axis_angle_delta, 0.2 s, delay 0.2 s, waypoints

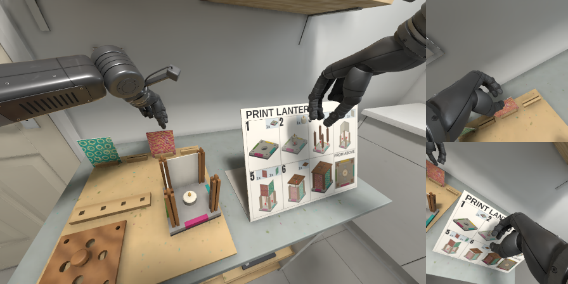R 439 -296 280, 0 0 -100, 100 0 0, 14, tips 15 32 125, 23 61 125, 6 61 125, -10 41 66, -22 39 60. L 671 64 163, 12 -20 -97, -99 -11 -10, 14, tips 15 -32 125, 24 -61 125, 7 -62 125, -10 -41 66, -21 -39 59. Base. Head -10 21. Camera 215 -18 398, 80 -17 -58, -18 -98 4

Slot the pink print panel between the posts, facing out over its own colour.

right position: 0.0 0.0 0.1; rotation: -0.52 -0.27 0.81 0.3; gripper: 1.4; thumb: 0.0 0.0 0.0; index: 0.0 0.0 0.0; middle: 0.0 0.0 0.0; ring: 0.0 0.0 0.0; little: 0.0 0.0 0.0
left position: 0.3 0.1 -1.4; rotation: 0.07 -0.16 0.98 0.6; gripper: 1.4; thumb: -0.1 0.1 0.0; index: -0.1 0.0 0.0; middle: 0.1 -0.1 0.0; ring: 0.0 0.0 0.0; little: 0.0 0.0 0.0
base: 0.0 0.0 0.0
